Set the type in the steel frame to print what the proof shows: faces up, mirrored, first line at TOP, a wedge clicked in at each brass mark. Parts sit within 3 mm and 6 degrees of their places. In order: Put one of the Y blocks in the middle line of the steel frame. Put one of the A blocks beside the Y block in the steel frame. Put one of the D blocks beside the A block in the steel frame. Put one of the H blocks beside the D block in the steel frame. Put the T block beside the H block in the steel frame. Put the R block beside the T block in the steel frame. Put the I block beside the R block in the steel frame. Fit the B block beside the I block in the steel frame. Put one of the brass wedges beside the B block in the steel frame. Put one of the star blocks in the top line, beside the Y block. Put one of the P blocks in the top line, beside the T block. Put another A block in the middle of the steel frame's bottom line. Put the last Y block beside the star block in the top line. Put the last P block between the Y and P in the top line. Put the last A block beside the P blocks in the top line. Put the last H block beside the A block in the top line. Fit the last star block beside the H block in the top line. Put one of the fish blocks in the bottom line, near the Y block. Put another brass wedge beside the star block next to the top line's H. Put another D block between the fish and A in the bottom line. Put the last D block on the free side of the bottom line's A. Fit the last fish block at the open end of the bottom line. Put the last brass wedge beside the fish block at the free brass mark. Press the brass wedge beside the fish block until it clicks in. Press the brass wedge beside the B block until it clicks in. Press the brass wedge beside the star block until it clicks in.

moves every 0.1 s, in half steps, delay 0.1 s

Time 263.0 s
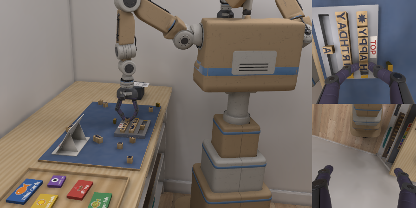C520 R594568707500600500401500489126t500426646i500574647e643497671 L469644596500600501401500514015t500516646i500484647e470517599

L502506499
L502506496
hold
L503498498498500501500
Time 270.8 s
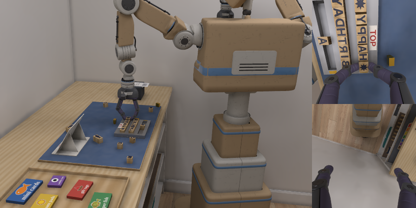C520 R594568707500600500401500489126t500426646i500574647e643497671 L470645601501600500401501515015t500516646i500484646e470518598

L501498487
L499496488
L500496490
L503500493
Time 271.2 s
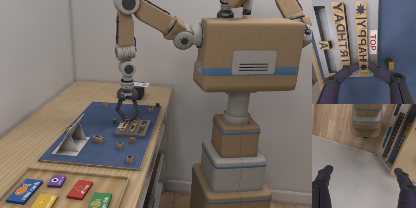C520 R594568706500600500401500489126t500426646i500574647e643497671 L470645599501600500401501515015t500516646i500484646e470518598

L503502498
L502500499
hold
hold
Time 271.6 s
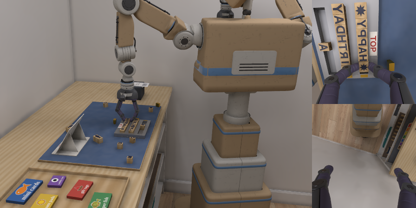C520 R594568706500600500401500489126t500426646i500574647e643497671 L470645598501600500401501515015t500516646i500484646e470518597

hold
Lt500496498i500506498
L503496498t500499500i500501500
Lt500502500i500498500
Lt500504500i500495500
L502496499t500508500i500491500
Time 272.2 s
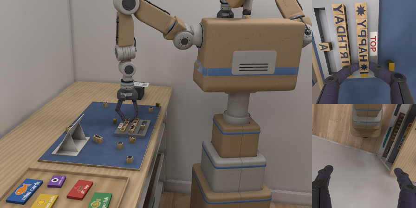C520 R594568707500600500401500489126t500426646i500574647e643497671 L470645598501600500401501515018t500519646i500484646e470518597

L502494499t500509500i500489501
L503482498t500505500i500488501
L502470496501502502500i500489501
L488466494501504502500i500493501
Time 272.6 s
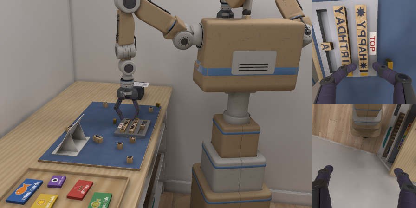C520 R594568706500600500401500489126t500426646i500574647e643497671 L469642598500600500401500515037t500526646i500473646e472515597

L469472490500506500500i500501500
L438480480500514500500i500504500
L407488472500520500500
L386496462500524500500
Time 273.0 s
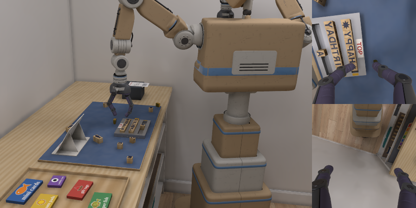C520 R594568707500600500401500489126t500426646i500574647e643497671 L456638594500600500403500525036t500526646i500474647e473513598

L371502458501526502500
L368508457499528503500
L372514460499528503500
L382514463499526503500
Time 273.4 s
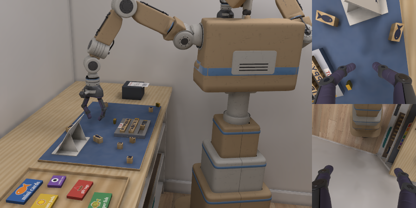C520 R594568706500600500401500489126t500426646i500574647e643497671 L424640584501600500412501547035t500526646i500475647e465526599

L398512466499522503500
L428506477499516503500
L458500488501510504500
L481498494
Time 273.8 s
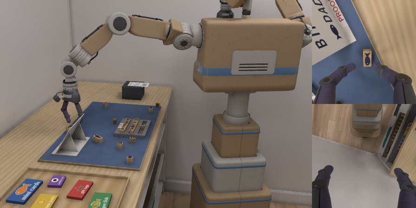C520 R594568706500600500401500489126t500426646i500574647e643497671 L409642580500600500417500556035t500526646i500475647e461541598

hold
hold
hold
L503512498t500495500i500505500
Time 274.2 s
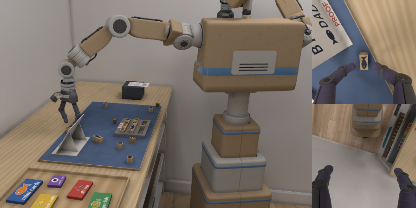C520 R594568707500600500401500489126t500426646i500574647e643497671 L409642580499600500417499556035t500526646i500475647e461542598

L502524499
L500522500500500500500t500495500i500505500
L502512499t500495500i500505500
Lt500495500i500505500
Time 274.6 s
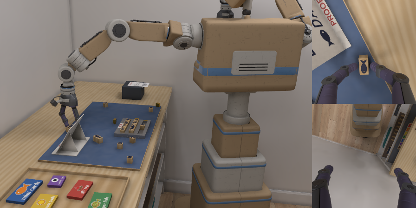C520 R594568707500600500401500489126t500426646i500574647e643497671 L409647580500600500417500556022t500519646i500481647e460546597

Lt500495500i500505500
Lt500495500i500505500
L504494499t500499499i500502499
L504486499t500496498i500507497
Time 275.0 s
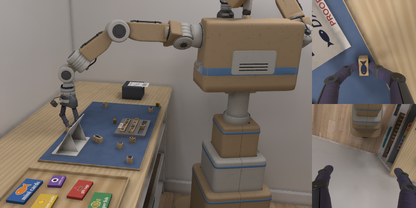C520 R594568707500600500401500489126t500426646i500574647e643497671 L409647580500600500417500556017t500516646i500483647e460546597

L506476498t500493497i500512495
L519468496500496500500t500491497i500513495
L537464497500494500500
L567466495500490500500
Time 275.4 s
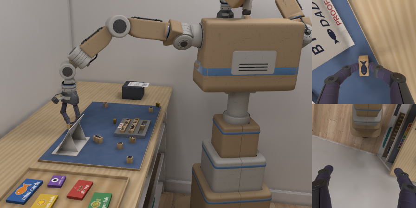C520 R594568706500600500401500489126t500426646i500574647e643497671 L412641579499600500416500554015t500516646i500484646e462538598

L596472492502484499500
L619480488502480499500
L636490486501478497500
L641496485501478497500
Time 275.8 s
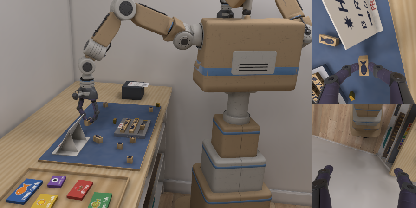C520 R594568706501600500401500489126t500426646i500574647e643497671 L437638577499600499409499541015t500516646i500484646e469521596

L638500485501478497500
L642502484501476497500
L638502485502476499500
L623502488502480499500e524492464
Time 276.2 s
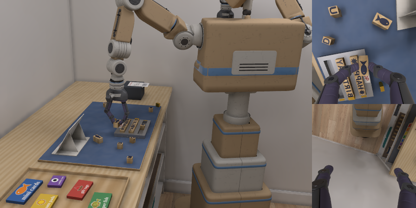C520 R594568707501600500401500489126t500426646i500574647e643497671 L467638574499600500403499525015t500516646i500484646e475514591

L609500488501482497500
L578500490501488497500
L545498495499494498500
L522498497499496498500
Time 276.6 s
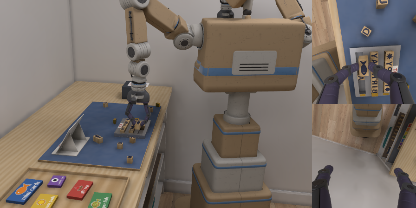C520 R594568706500600500401500489126t500426646i500574647e643497671 L484639573499600499401499515015t500516646i500484646e479514585

L508498497
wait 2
L502498499
L501500497
L499504496e503504491
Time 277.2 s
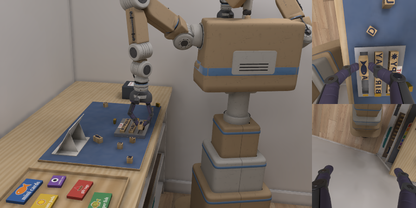C520 R594568706500600500401500489126t500426646i500574647e643497671 L485639572500600499401500515015t500516646i500484646e479514585

L501506497e507506483
L502506499e506506484
L503508498e504508485
L502508499e504508488
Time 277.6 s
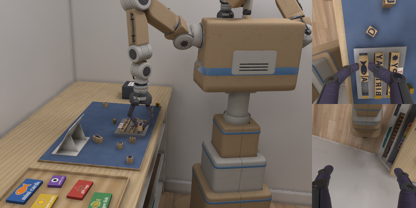C520 R594568706500600500401500489126t500426646i500574647e643497671 L485641572500600500401500515015t500516646i500484646e480515581

L502508499e507508485
L502508499e506508484
L502506499e506508484
L503506498e505508487
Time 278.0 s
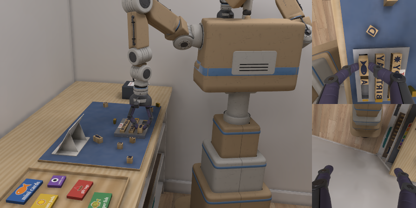C520 R594568706500600500401500489126t500426646i500574647e643497671 L485643572500600499401500515015t500516646i500484646e482517577

L502508499e507510485
L502508499e505510487
hold
hold
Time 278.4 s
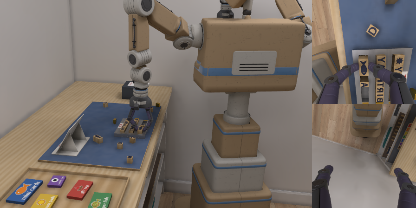C520 R594568706500600500401500489126t500426646i500574647e643497671 L485645572500600499401500515015t500516646i500484646e483519575

hold
L502498499
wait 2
L502496499t500496498i500506498
Lt500501500i500501500
L503496498t500502500i500498500
Lt500504500i500496500
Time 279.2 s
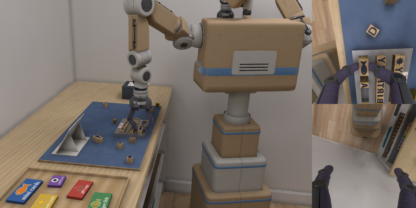C520 R594568706500600500401500489126t500426646i500574647e643497671 L485645572500600499401500515018t500517646i500483646e483518575

L502496499t500508500i500492500
L502494499t500508500
L502482499t500508500
L500470500t500507501e500476522
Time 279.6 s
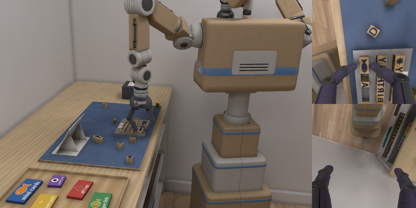C520 R594568706500600500401500489126t500426646i500574647e643497671 L485643572500600499401500515031t500523645i500476646e484517576

L500464500e494472533
L502464499t500500501e492474537
L503472498t500498500e493482529
L503482498e494490519
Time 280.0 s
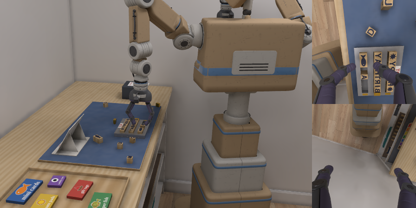C520 R594568707500600500401500489126t500426646i500574647e643497671 L485636572500600499401500515035t500527646i500475647e483511583

L503490498e495496511
hold
hold
B500499500
B495492500
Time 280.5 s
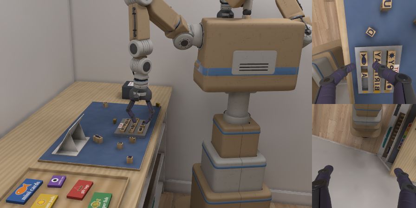C520 R594568706500600500401500489126t500426646i500574647e643497671 L485636572500600499401500515034t500526646i500475647e483510584

B488481500
B482471501
B479466501
B481469501
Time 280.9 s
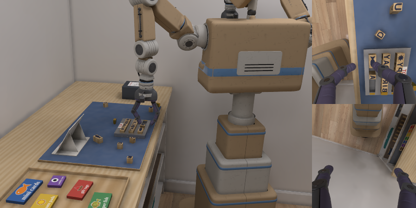C520 R604568702500600500401500488126t500426646i500574647e656496666 L496635567500600499401500514034t500526646i500475647e495510578

B487478500
hold
hold
hold
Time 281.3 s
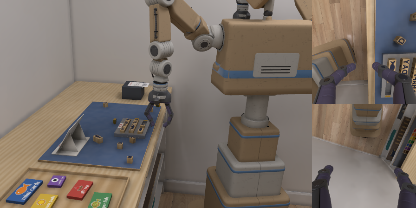C520 R612568698500600500401500488126t500426646i500574647e660497663 L504635563500600500401500514034t500526646i500475647e501510576

hold
hold
L496496505500508500500
R501498497 L480498516500520500500
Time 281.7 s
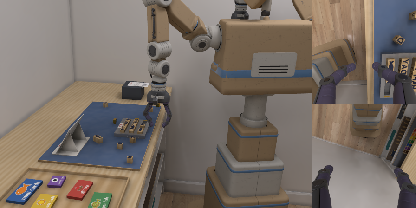C520 R612568698500600500401500488126t500426646i500574647e661497663 L503635564500600499401500515034t500526646i500475647e500510576

L458498531500536500500
L443498547501552502500
L429498559501564502500
L421500565501574502500
